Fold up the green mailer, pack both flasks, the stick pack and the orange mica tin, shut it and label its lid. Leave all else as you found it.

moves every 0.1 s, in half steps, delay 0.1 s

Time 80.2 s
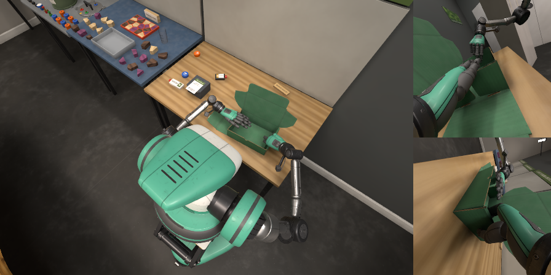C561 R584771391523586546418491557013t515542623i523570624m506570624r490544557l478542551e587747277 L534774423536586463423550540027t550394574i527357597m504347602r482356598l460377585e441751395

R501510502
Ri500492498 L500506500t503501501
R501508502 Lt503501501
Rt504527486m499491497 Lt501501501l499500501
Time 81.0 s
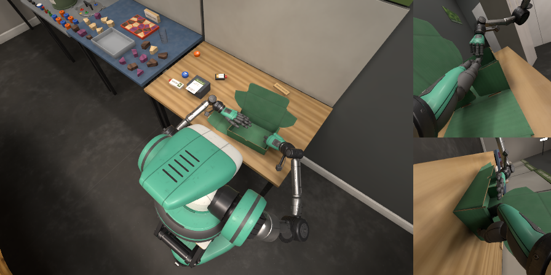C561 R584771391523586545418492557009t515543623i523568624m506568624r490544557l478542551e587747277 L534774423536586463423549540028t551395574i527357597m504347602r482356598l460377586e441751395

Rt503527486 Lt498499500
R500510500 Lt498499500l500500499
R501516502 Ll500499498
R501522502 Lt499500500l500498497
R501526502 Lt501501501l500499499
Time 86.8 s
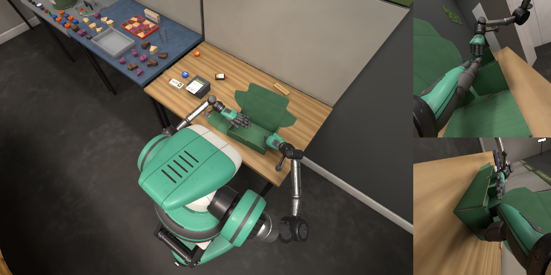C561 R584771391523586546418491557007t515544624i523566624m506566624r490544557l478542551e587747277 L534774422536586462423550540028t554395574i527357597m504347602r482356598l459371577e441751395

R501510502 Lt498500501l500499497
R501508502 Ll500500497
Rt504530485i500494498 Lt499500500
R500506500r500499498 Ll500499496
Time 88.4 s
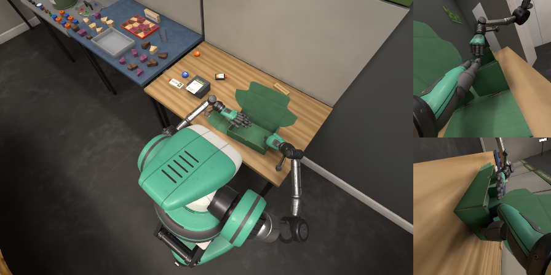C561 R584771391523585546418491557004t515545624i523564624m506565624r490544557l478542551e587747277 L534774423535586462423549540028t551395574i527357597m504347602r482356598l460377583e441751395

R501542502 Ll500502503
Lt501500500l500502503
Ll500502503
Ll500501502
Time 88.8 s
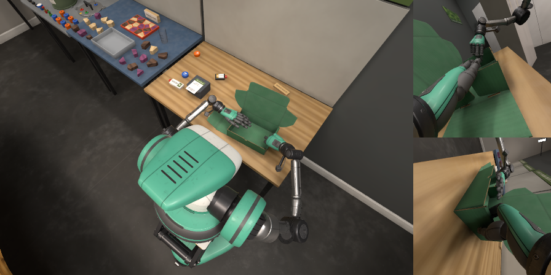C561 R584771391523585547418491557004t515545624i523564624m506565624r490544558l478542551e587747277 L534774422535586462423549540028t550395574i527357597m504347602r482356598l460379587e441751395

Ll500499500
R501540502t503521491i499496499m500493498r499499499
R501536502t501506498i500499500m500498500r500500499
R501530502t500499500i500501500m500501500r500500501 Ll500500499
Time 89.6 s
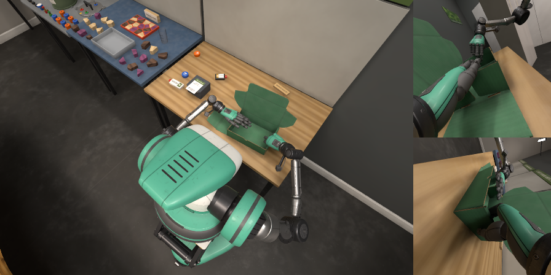C561 R584771391522586546418490557009t514542625i523565624m506567624r491545557l478542551e587747277 L534774422536586463423549540028t550395574i527357597m504347602r482356598l461379588e441751395

R502474499t502482499i501514502m500512501r499499504l500499503 L502472499l499497496
R500432500t501474499i501517502m500515501r500496506l500499503 L504440501
R500400500t500481500i500512501m500510501r499498504l500499506 L503418501t503501500
R494402500496500501500i500504500m500503500r500500502 L494418502503496501500t504501500
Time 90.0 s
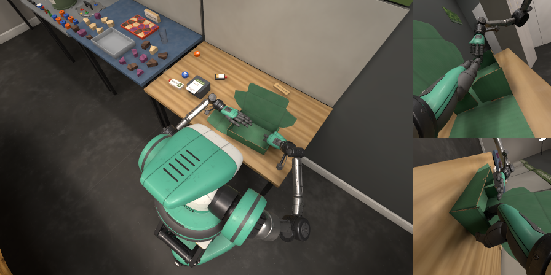C561 R584762391522586545418491557045t516522624i524582626m506581625r490542562l478540554e590744279 L535766423535586462423549540028t551395574i527357597m504347602r482356598l461379588e441749397

R483428512485500507500i500499500m500498500r500500502l501499504 L483434506504490507500t504501500l499498497
R472456524473498513500i500497500m500497500 L472452511508482512500
R464482533466498518500i500496500m500496500 L465470516509478514500
R463496533466498518500i500496500r500499501l500500501 L463478514509478514500l500498497
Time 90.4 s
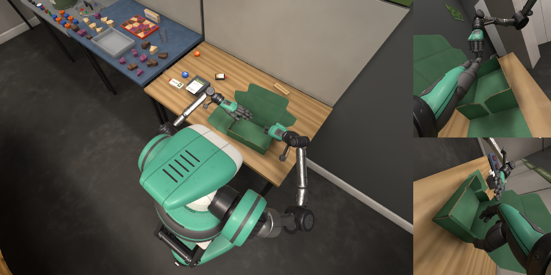C561 R580749394516593534418493558051t515516624i524582626m506581625r490541565l479539559e592738293 L531753424533589470416543534029t555396574i527357597m504347602r482356598l460379588e434746399

R463506533465498516500i500496500 L463482514509480514500
R464512533465498516500r500499501 L465482514511480515500
R466528532465498516500 L465486514509480516500
R471550528471500514500 L465486516509478516500
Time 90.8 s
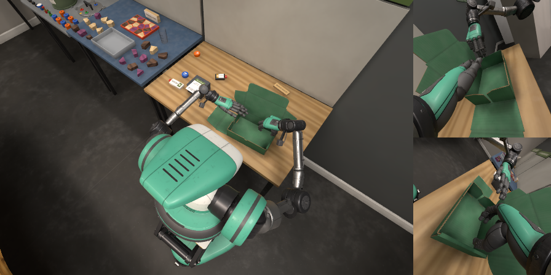C561 R573750399506599512418498558048t515516624i524578626m506578625r490540566l479539560e590735306 L524750427528594479409533525029t555396574i527357597m504347602r482356598l461379588e427744399

R484580516482500510500 L465484516509478516500
R499600504 L465484516511480515500e461472504
R507608496 L466484513511480515500
R509598497 L466484513511478515500
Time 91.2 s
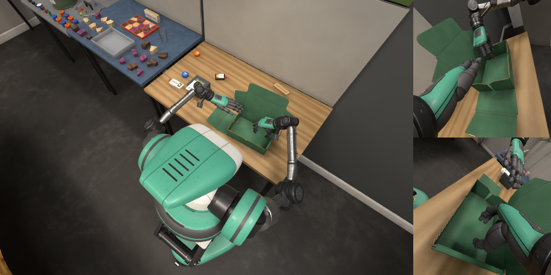C561 R569768402498600497418500557047t515516624i524578626m506578625r490540566l479539560e584739311 L515747432518598491402519511029t555396574i527357597m504347602r482356598l461379588e417737400

R506574498 L465486516509478514500
R500544500 L467488515509482514500
R499536498 L480494511505488509500
Rt499502501i500501500m501500500
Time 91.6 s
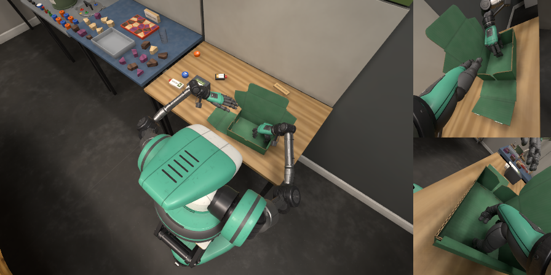C561 R569777402499600499418500557048t516514624i523577625m506578625r490540566l479539560e583741311 L507744434509600500400509497029t555396574i527357597m504347602r482356598l461379588e412733400

hold
Rt499503501
Rt498503501
R503536497499500503500i500502501
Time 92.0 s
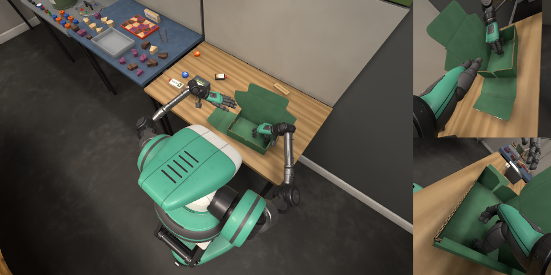C561 R569777402500600498418501557048t516514624i524577625m507577625r490540566l479539560e583740311 L507744434509600500400509496029t555396574i527357597m504347602r482356598l461379588e412733400

Rt498504501m500501501 L506500504
L506502506
Ri500503500
R501538497t497504500 L504502505
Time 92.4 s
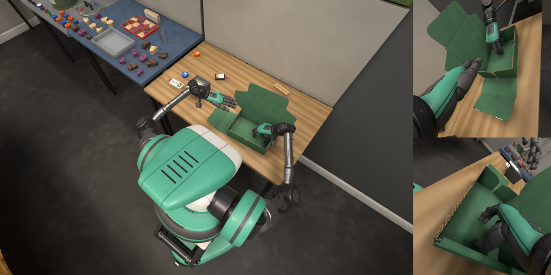C561 R569777402500600498418501557047t516515625i524577626m507578625r490540566l479539560e583740311 L508744435509600500400509496029t555396574i527357597m504347602r482356598l461379588e412733401

hold
hold
Lt505503501i500502502m500500501
Lt520521513i499509510m500507507r501511510l499500500
Ri501503501 Lt521550532i498524521m501522517r503552523l502524514
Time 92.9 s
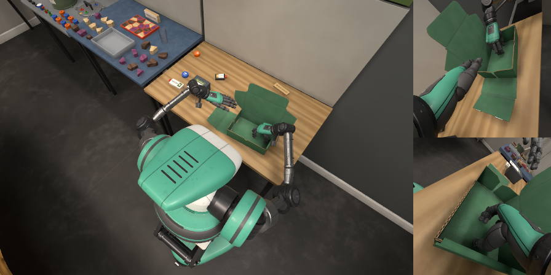C561 R569777402500600498418501557048t516515625i523577625m506578625r490540566l479539560e583740311 L508744435509600500400509496030t558398575i527358598m504347602r482356598l461379588e413733401

Rt497505500 Lt496577545i498532523m502537520r506592501l512564509
Lt452590538i498524515m502537515r507587461l518577479
Rt497505499i501503500 Lt443569519i499515508m501524507r505549447l513553458
Lt461539503m500511502r502512465l509517464
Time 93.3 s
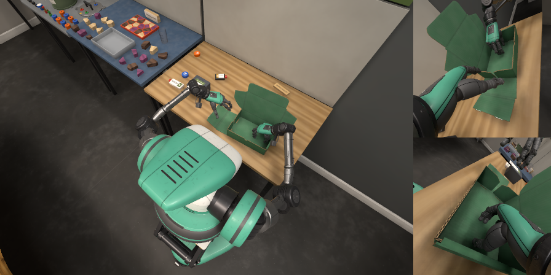C561 R569777402500600498418501558048t516515625i524577626m507578625r490540566l479539560e583740311 L508744435509600500400509496083t547486625i524389622m506387624r489456588l472456586e413733401

Rt496505499 Lt486517497l504501485
Lt492502499i500502501l501500495
R501534497t496506500 L498508513494494500500t494493500i500505501m500506500l501500498
R501530497 L486516528482486497500t495488501i500510501m500512500
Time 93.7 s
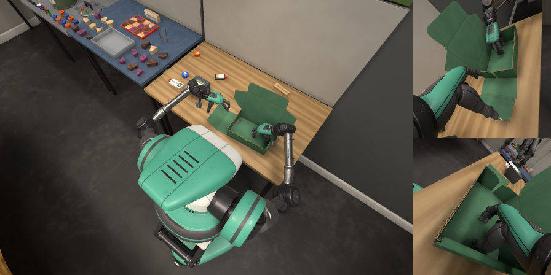C561 R569777402499600499418500558048t516515624i524578625m507578625r490540566l479539560e583741310 L508744435509600500401509496096t518510624i524395625m506394625r490460566l479461560e412734400

R501528497 L478520537473480496500t498487500i500513500m500512500
Rt496506500 L475522540471476495500t499488500i500511500m500512500
L476522537471476495500t500496500i500510500m500511500
Rm500499501 L475522538472476497500t500496500i500505500m500505500
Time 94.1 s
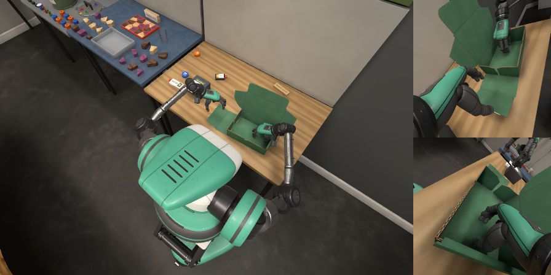C561 R570777401500600498418501558048t515515624i524578625m506578625r490540566l479539560e583741310 L503747441514598484403510480069t515494624i524410626m506409625r490460566l479461560e411735399

L475522538472478497500t500498500i500499500
Rt496506500 L475522538472478497500t500490500i500501500m500502500r500500499l500500499
Ri500501501 L476524535472476497500t500499500r500499500l500499500
R502528499 L474526536473476496500t500493500i500505500m500505500r500500499l500500499
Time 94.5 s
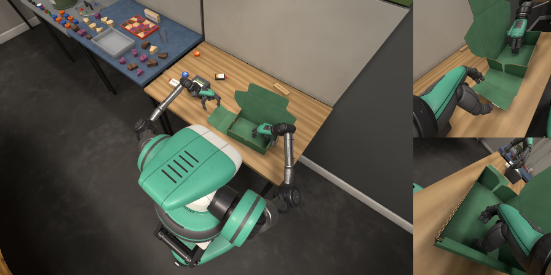C561 R569777401500600498418501558049t515515624i524579625m506578625r490540566l479539560e583741310 L498751446520593469407508465062t515490625i524413626m506413625r490460566l479461559e410735398

Ri499500501 L474540536475478495500t500503500i500501500m500501500r500500501l500500501
Ri499499500 L475560533478482497500
L483574525485488499500
L494580513
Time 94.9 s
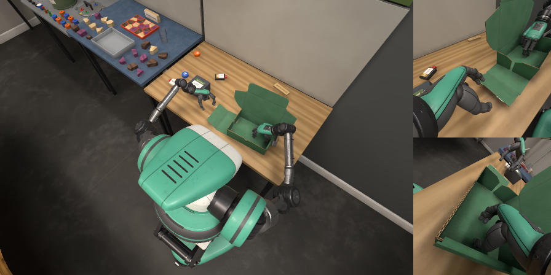C561 R569777401499600498418500558048t515515625i524579626m506578626r490540566l479539560e583741310 L492760453529585455414503449059t515490625i524416626m506416625r490460566l478461560e410738396

Rt496507499 L513562496503498501500
Ri499499499 L535534480508500506500
Ri499498499 L544512475516500510500
L539506477519500513500
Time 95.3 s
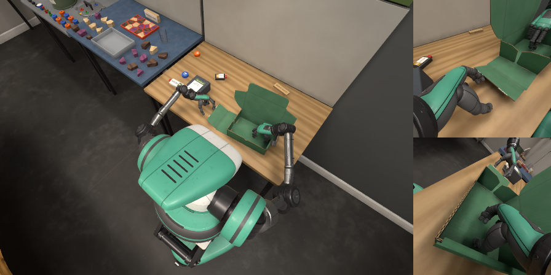C561 R569777401499600498418500558048t515515624i523578625m506578625r490540566l479539560e583741310 L496770451528586458415502447060t515490625i523416626m506416625r490460567l478461560e411741394

L532506481519500513500
Ri501500500 L530508484519500513500
L529508486521500512500
Rt496508499 L525506487521500512500
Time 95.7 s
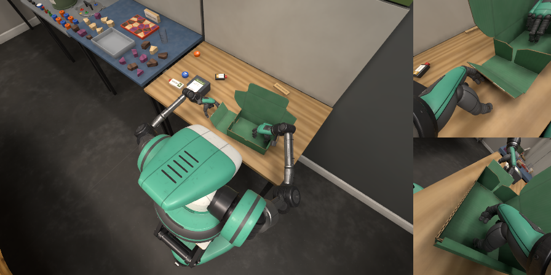C561 R569777401500600498418501558047t515515624i524577625m506578625r490540566l479539560e583741310 L501771447520593471415502447060t515490625i523416626m506416625r490460567l478461560e410741394

L523506486519500513500
L522508489519500513500i501500499
L520508489516500510500
L515506493510500505500
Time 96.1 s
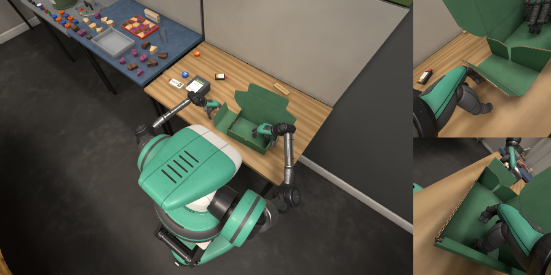C561 R569777401500600499418501558047t515515624i524577625m506578625r490540566l479539560e583741310 L505773445512598485415502447059t515490625i523416625m506416625r490460567l478461560e410741394

L509494497508508499500
Rt496509499 L508478498508522493500
L508466498511532488500i501499501
L509462497512534486500
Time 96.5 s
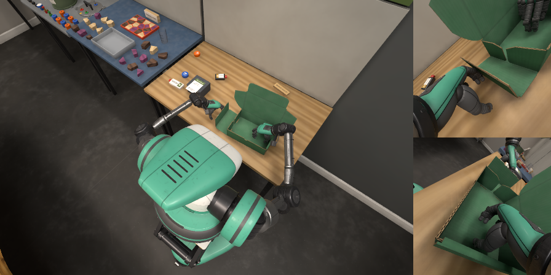C561 R569777401500600498418500558047t515515624i524577625m506578625r490540566l479539560e583741310 L507770444513599490411507455060t515490625i524416625m506416625r490460567l478461560e409740394

L515466493510534486500
L518468492508534485500
Rm501499501 L524472490507534483500
L528474489507534483500
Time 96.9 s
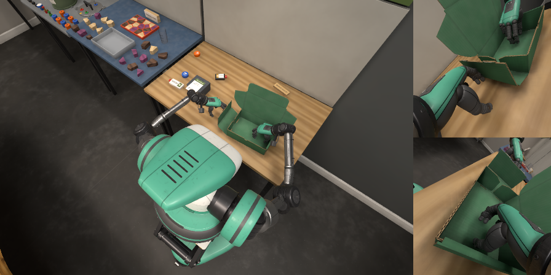C561 R569777401500600499418500558047t515515624i524577625m506578625r490540566l479539560e583741310 L510762442522597494404520479060t515490625i524416626m506416625r490460567l478461560e410740395

Rt496509500 L531480486507534483500
L535482484505532482500
L539490483503532482500
Rt495509499 L542492482503532482500
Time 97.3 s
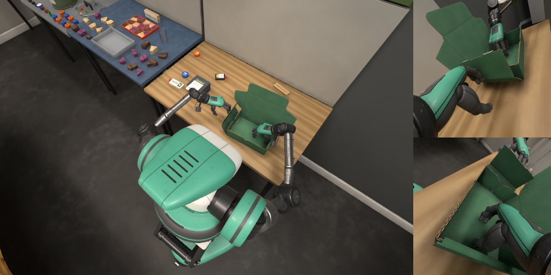C561 R570777401500600498418501558047t515516625i524577625m507578625r490540566l479539560e583741310 L516757438533594492406533503059t515490625i524417626m506416625r490460567l478461560e416743396

L542500480501532483500
L544504481498532482500i500497499
Rm500498500 L544510481498532482500
L546514479498532482500
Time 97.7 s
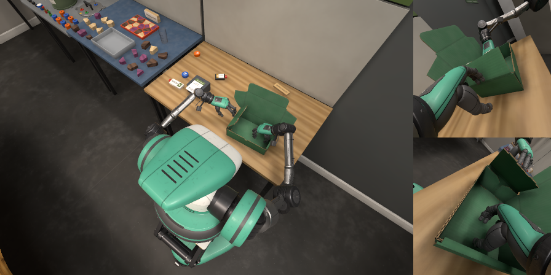C561 R570777401500600498418501558047t515516625i524577625m507578625r490540566l479539560e583741310 L525756434543589484414545524058t515490625i523419625m506416625r490460567l478461560e426746397

L551514469496532482500
L555508463495530485500i502494501
L542506469496522489500i500500501
Rt495510498 L521504487499512496500
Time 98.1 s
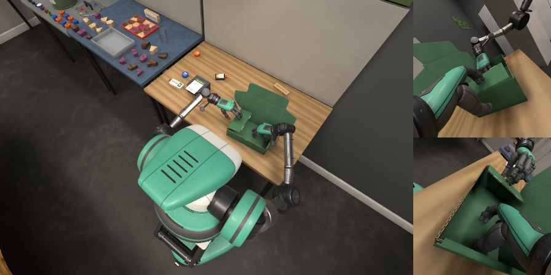C561 R570777401500600498418501558047t515516625i524577625m506578625r490540566l479539560e583741310 L534756426549582472428557541061t515490625i524413625m506416625r490460567l478461560e437748397

Li499502500
hold
hold
Rt498506500i500501501 L504506501501498502500t500496500i500505500m500505500
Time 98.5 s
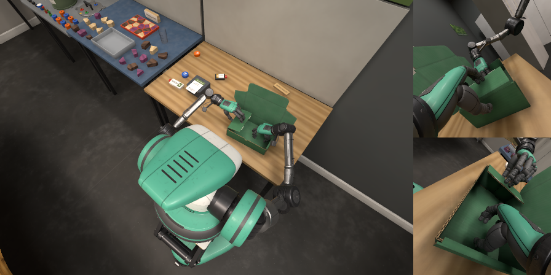C561 R569777401499600499418500557043t512519623i524577625m506578625r490540566l479539560e583741310 L535756425549582470430557543061t515491625i523415625m506415625r490460567l478461560e438748397

Rt499504500 L504508501505496503500
Rt500502501i499502501 L504510499511494503500t500501500i500505500
Rt501501501m500499501 L502514499516492503500i500505500m500505500
Rt501500501 L500516500516492505500i500505500m500505500
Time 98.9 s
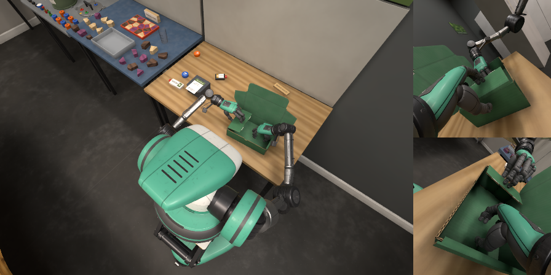C561 R569777401499600499418500557041t512521624i524576626m507577625r490540566l479539560e583741310 L536757425549584476428554544057t515491625i524419625m506418625r490460567l478461560e435749396

Rt502499501i500503500 L499516503519492506500t501494500i500502500m500502500r500500499l500500499
Rt502498501i500503500 L499516503518492505500t501492500i500502500m500501500r500500498l501500498
Rt503497501 L499516503518492505500t501491499i500503499m500502499r500500497
Rt503496501 L499514503518492505500i500506499m500504499l500499498
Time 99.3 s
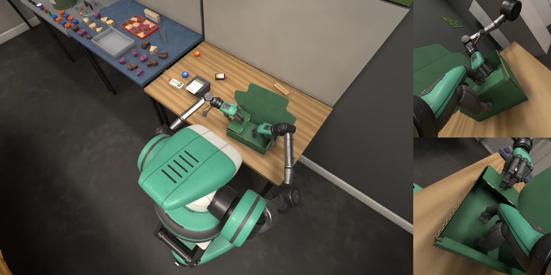C561 R569777402499600499418500557042t512521624i524578626m507577625r490540566l479539560e583741310 L535759425548587489425547546052t515488625i524421625m506421625r490460566l479461559e432749395

Rt504496501m499501500 L499514503520494504500i500507500r500499498
Rt504495501 L499514503520494504500t500496500i499507500m500504500
Rt505494501 L499514503520494504500t500496500i499506500
L499512503520494504500t500496500i499505499m500503500l501500499e477494501
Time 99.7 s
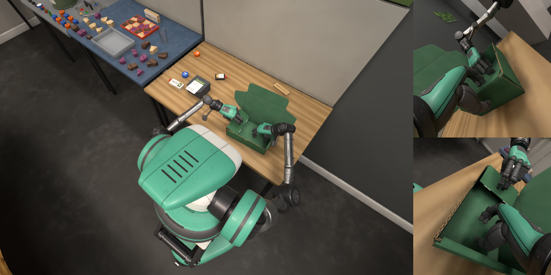C561 R569777402499600499418500557043t513520624i524578625m506577625r490540566l479539560e583741311 L534762426545589505421537548041t515482624i524426625m506426624r490459563l478460557e427749394

Rt506493501 L499512503520496504500t500495500i500505500m500503500
Rt506492501i500501500m500502501 L499514503518496505500i500505499
Rt507491501 L497516503518496505500t500496500i500505500
L497514503520496504500m500501500
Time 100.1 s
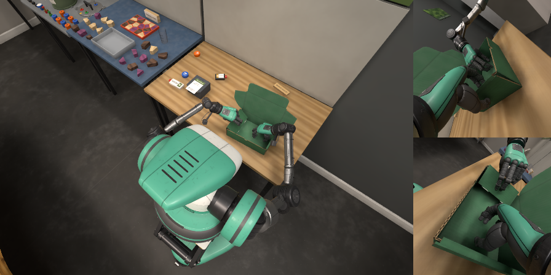C561 R569777402499600499418500557043t513520624i524578625m506577625r490540566l479539560e583741311 L533764426543588519418528550034t515477624i524427625m506429624r490459563l479460556e423749394

Rt507490501 L497512503518496505500t500497500i500506500m500503500
Rt507490501 L499510503513496502500t500496499i500507499m500504500
Rt507489501m500503500 L501506504t500495499i499507499m500505500
Lt500494499i499507499m500505499r500500499
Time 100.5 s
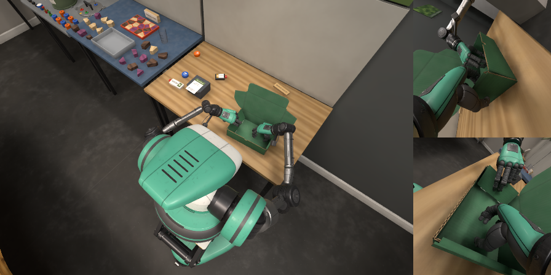C561 R569777402499600499418500557043t513519624i524578625m506576625r490540566l479539560e583741311 L532765426541586531416521551027t515473623i524430625m506431625r490459563l479460556e420748393

R503502501500500500500t507488502m500504501 L503502501t500494499i499508499m500505499l500500499
Ri499501500 Lt501494499i499508499m500505499r500500499
Rt504491501 Lt501493498i499509498m500506498r500500499l500500499
Rt499499500i500499500 Lt501490497m500506498r500499499
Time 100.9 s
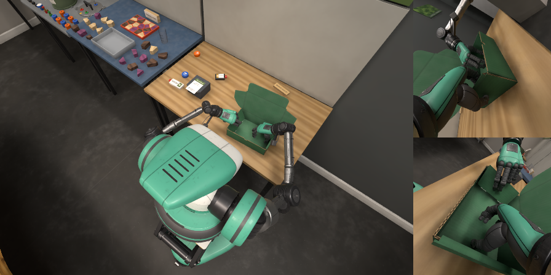C561 R570777402500600499418500557054t520510625i523579625m506580626r490540566l479539560e583741311 L533765426540586531416521550021t515470623i523434625m506435625r490459562l479460556e420749393

Rt498500500m501500500 Lt502489497i499509498r500499499l500500499
Rt497496499m500499499 Lt502488497m500506498r499499499
R502508499t497511499i500493499m500492498r500500498l500500498 L498500501t502487497i499509498m500507498r499500498l500499498
R501514496498502501500t498524496i499487498m499486496r500500497l501500497 Lt502485496i499510497m500507498r500500497
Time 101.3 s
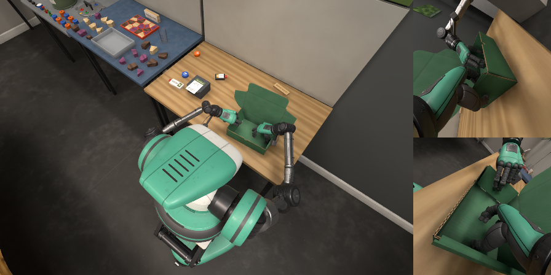C561 R569777402500600499418500557054t519510625i524578625m507580626r490540566l479539560e583741311 L533765426540586531416521551019t515469623i523435625m506436624r490458561l479460555e420748393

R501516496t499533493i499485497m499485496r500500497 L497500499t502484495i499512497m499509497r500499497l500499498
R497516499501502502500t498503500i500506501m500505502r500500499l501500500 Lt502482494i499512497m499509497l500499498
Rt498492501r500500502l500500502
Rt498484502i501515502
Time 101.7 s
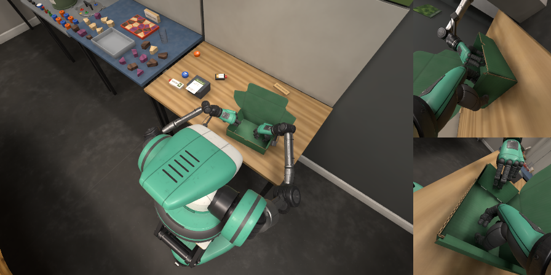C561 R570777402500600499419501558027t516527622i523568624m506571624r490540563l479539557e583741310 L532765426540586531416521550018t515469623i524436626m506437625r490457557l478459552e420748393

Rt498485502i501512501m501506501
Rt498485502i501510501m501506501r500500501l500500501 Lt503482494i498512496m500509497r500499499
Rt498486502i501507501
Rt498487501i500502501
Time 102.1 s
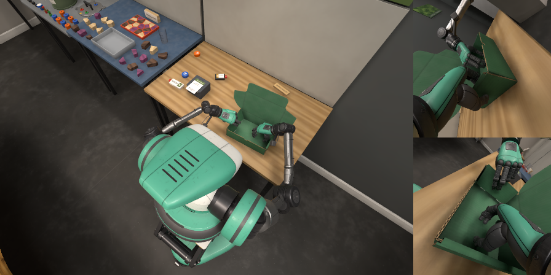C561 R569777402500600499419500558047t515518624i524582625m507578625r490540565l479539559e583741311 L532765426540586531416521550017t515469623i524436626m506437625r490457557l478458552e420748393

Ri500497500m500502500 Lt503481493m500509496l500500499
Ri500495500 L501502502t503480493
Ri500494499 L501506502i498512496
Rt500496500i499494499m499500500 L501508502
